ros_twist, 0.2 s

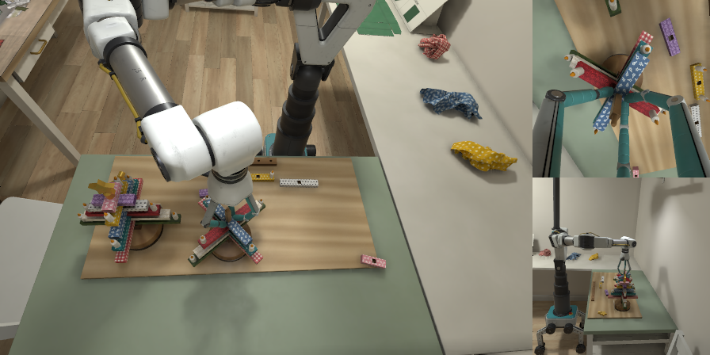R 588 -285 158, 2 -2 -100, -65 76 -3, 12, tips 0 -19 197, 3 8 195, -4 8 196. Base. Camera 823 -270 740, -51 11 -85, 6 99 9

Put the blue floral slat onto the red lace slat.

twist: {linear: {x: 0.000, y: 0.000, z: 0.000}, angular: {x: 0.00, y: 0.00, z: 0.00}}
gripper: {position: 0.033}
thumb: {thumb_x: 0.000, thumb_y: 0.000, thumb_z: 0.000}
index: {index_x: 0.000, index_y: 0.000, index_z: 0.000}
middle: {middle_x: 0.000, middle_y: 0.000, middle_z: 0.000}
cmd_vel: {linear: {x: 0.000, y: 0.000}, angular: {z: 0.00}}
